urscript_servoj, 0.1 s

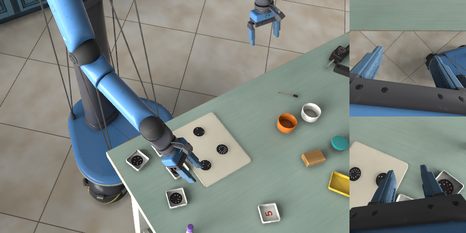R joints 3 10 68 22 -39 147, 626 -191 73, 65 21 -73, 31 -95 0, 49. L joints 30 4 99 9 -91 124, 467 402 150, 25 -3 -97, -44 -89 -9, 94. Torso joints 845. Base. Camera 989 -751 1342, -36 44 -82, 74 67 3
servoj([0.0531, 0.1733, 1.1904, 0.3879, -0.6890, 2.5589]) # right
rq_move(122) # right
servoj([0.5256, 0.0772, 1.7225, 0.1504, -1.5895, 2.1689]) # left
rq_move(0) # left
set_torso([0.845])
set_base([0.000, 0.000, 0.0000])

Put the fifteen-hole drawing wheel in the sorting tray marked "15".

servoj([-0.0565, 0.1771, 1.1917, 0.3409, -0.6766, 2.6320]) # right
set_base([0.000, 0.000, -0.0001])
